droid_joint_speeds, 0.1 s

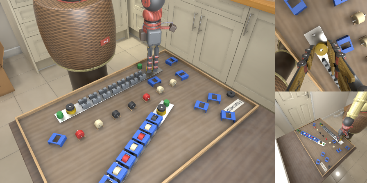R joints 2 17 47 96 0 19 129, 492 -14 53, -1 0 -100, 76 -64 0, 33. Torso joints 367. Base. Camera 940 -641 599, -48 57 -67, 78 63 -2

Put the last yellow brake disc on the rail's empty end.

[0.00, 0.07, 0.03, -0.04, 0.00, -0.06, 0.00, 1.00, 0.000, 0.000, 0.000, 0.00]
